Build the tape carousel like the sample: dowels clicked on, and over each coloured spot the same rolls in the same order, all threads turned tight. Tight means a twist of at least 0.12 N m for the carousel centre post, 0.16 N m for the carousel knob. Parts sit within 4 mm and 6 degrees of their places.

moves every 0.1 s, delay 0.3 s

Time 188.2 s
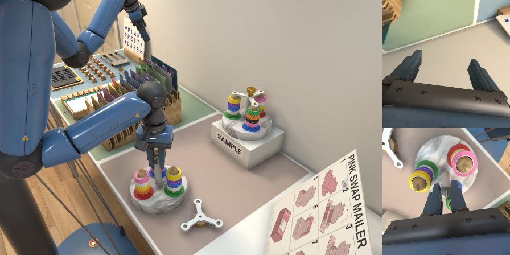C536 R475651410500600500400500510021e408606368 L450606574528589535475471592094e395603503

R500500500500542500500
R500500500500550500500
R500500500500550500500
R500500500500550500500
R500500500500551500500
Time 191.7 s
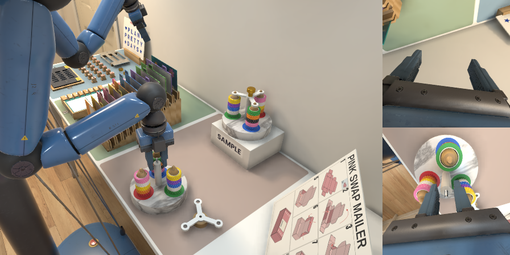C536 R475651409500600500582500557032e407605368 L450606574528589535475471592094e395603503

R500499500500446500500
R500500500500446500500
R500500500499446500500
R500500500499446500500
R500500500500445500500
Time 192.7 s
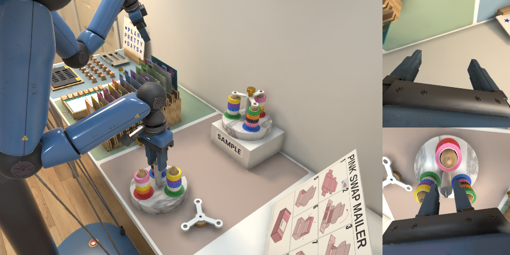C536 R475651410500600500411500545032e408605368 L450606574528589535475471592094e395603503

R500500500500446500500
R500500500500446500500
R500500500500446500500
R500500500500445500500
R500500499500445500500
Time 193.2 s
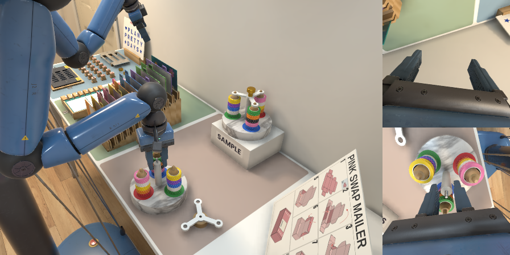C536 R475651410500600500416500446032e408606368 L450606574528589535475471592094e395603503

R500500499500446499500
R499499500500446499500
R499499500500449500481
R500500500500468500500
R501500500500491500500
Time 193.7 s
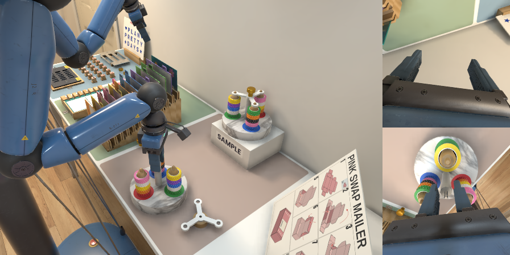C536 R475651410500600500504500400032e407605368 L450606574528589535475471592094e395603503

R500500500500520500500
R500500500500543500500
R500500500500553500500
R500500500500555500500
R500500500500555500500
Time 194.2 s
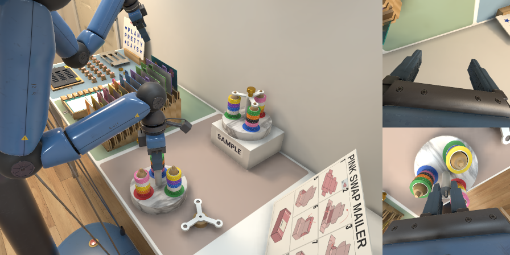C536 R475651410500600500499500400021e408605368 L450606574528589535475471592094e395603503

R500500500500555500500
R500500500500554500500
R500500500500555500500
R500500500500555500500
R500500500500555500500
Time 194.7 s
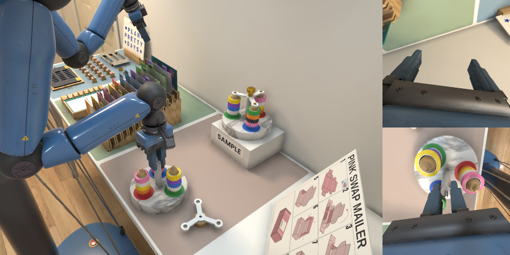C536 R475651410500600500413500450021e408605368 L450606574528589535475471592094e395603503

R500500500500554500500
R500500500500555500500
R500500500500555500500
R500500500500555500500
R500500500500555500500
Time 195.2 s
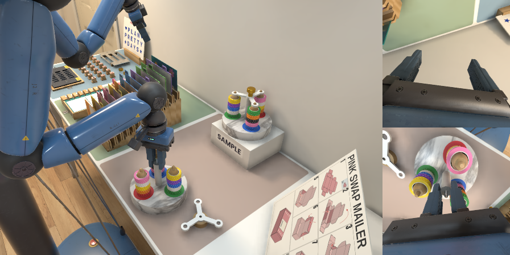C536 R475651410500600500413500550021e408606368 L450606574528589535475471592094e395603503

R500500500500554499500
R500500500500554499500
R500500500500555500500
R500500500500555500500
R500500500500555500500
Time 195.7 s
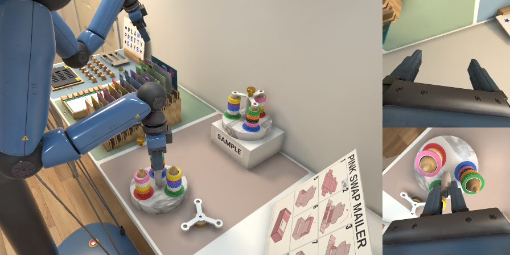C536 R475651410500600500499500600021e408605368 L450606574528589535475471592094e395603503

R500500500500555500500
R500500500500554500500
R500500500500554500500
R500500500500555500500
R500500500500555500500
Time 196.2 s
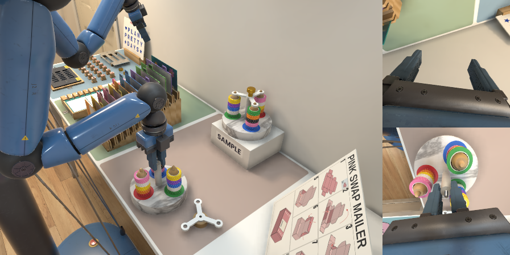C536 R475651410500600500586500551021e408605368 L450606574528589535475471592094e395603503

R500500500500555500500
R500500500500555500500
R500500500500551500500
R500500500500531500500
R500500500500511500500
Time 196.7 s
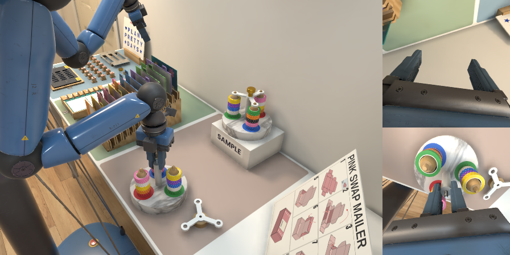C536 R475651410500600500587500451021e408605368 L450606574528589535475471592094e395603503

hold
hold
R500500500500498500510
R500500500500493500500
R500500500500475500500
